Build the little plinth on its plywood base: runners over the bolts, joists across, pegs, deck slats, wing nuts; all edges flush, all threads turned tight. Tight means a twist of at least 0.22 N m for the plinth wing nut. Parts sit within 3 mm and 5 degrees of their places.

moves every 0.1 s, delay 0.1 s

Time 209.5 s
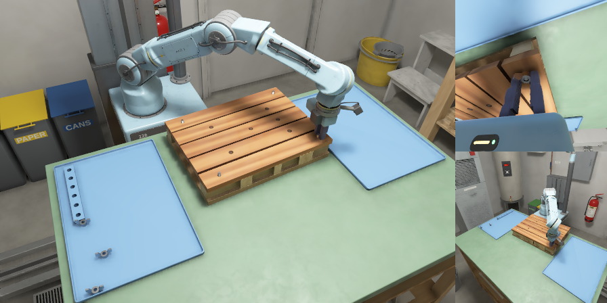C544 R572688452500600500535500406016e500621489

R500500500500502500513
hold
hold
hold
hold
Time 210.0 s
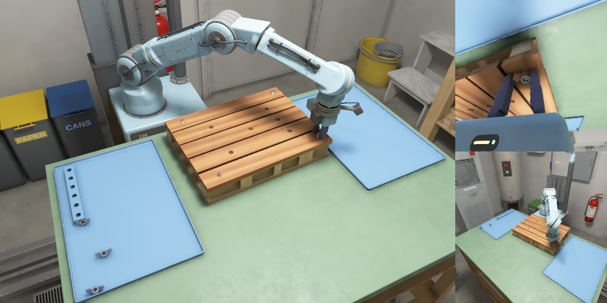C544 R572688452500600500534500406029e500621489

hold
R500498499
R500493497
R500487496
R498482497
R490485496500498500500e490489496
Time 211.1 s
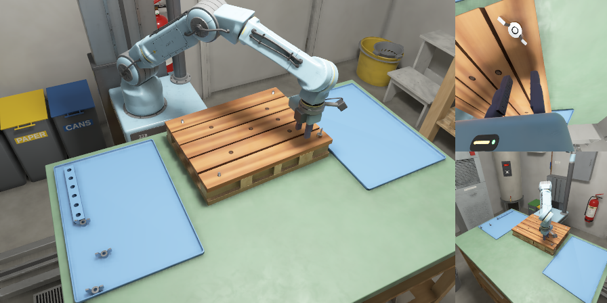C544 R558681446500600500544500410032e489610486

R451500480500488501500
R451499481500488501500
R450500481501488500504
R450500480501488500500
R451500480500488501506e468487491
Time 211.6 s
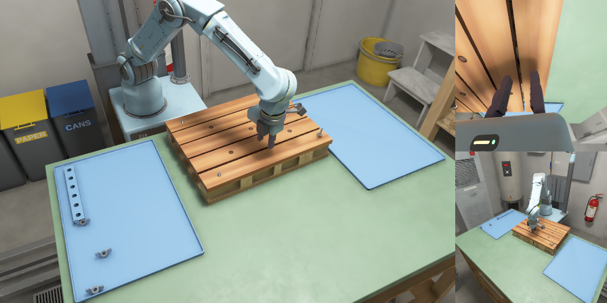C544 R531681435500600500564500423032e471598482

R451500481500488501500
R450499480500488500500
R452500480500488500500
R452500481500489501500
R451500481500489501500
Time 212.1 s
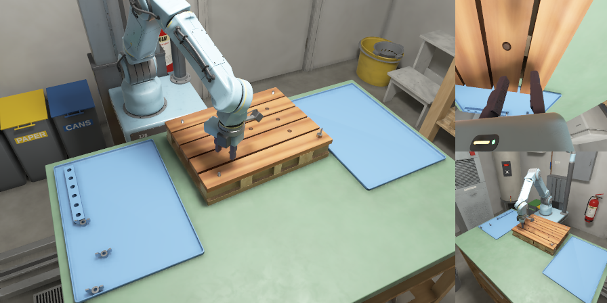C544 R504681424500600500580500440038e454592478

R450500480500488500504
R451500480500488500500
R451500480500488500503
R450499480500488500500
R450500480500488501500e472501492
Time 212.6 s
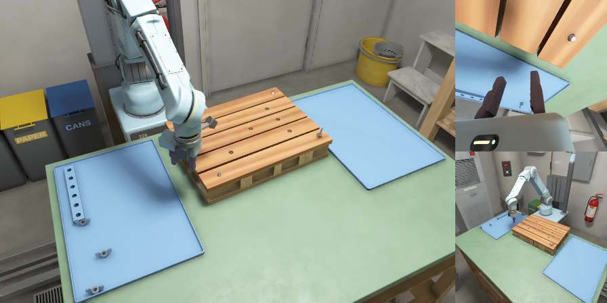C544 R474681413500600500592500461044e440589475

R451500481500488501500
R451500480500488500503
R452500480500488500500
R451500480500488500500
R452501481500489500500
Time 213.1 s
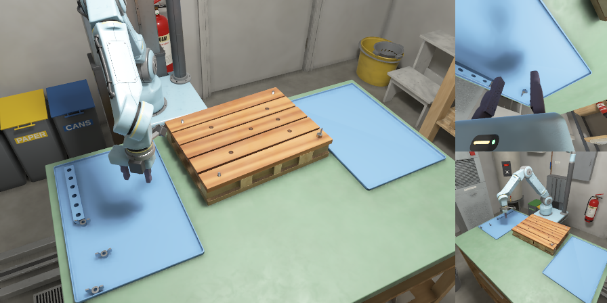C544 R449681403500600500598500482047e425591471

R451500481500489500503
R451500481500488500500
R452504481500488500500
R458511483500490500500
R466520486500492501500
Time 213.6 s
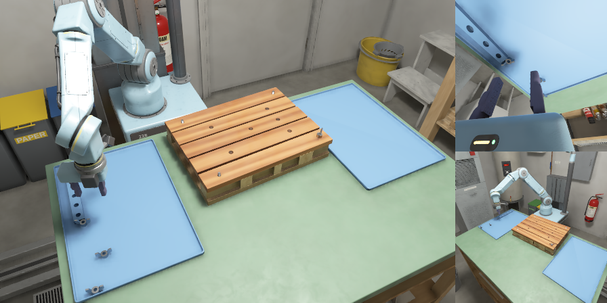C544 R420682392500600500600500506050e412595466

R478528491499495501500
R490529496499497500500e489513489
R496524499
R500515500
R501507500
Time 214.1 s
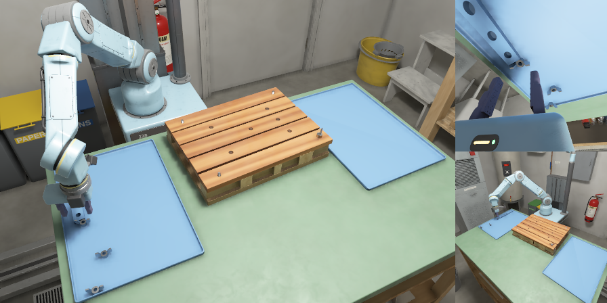C544 R412695389500600500599500513050e405603459

hold
hold
hold
R501508500500501500500
R501516499
R499517499
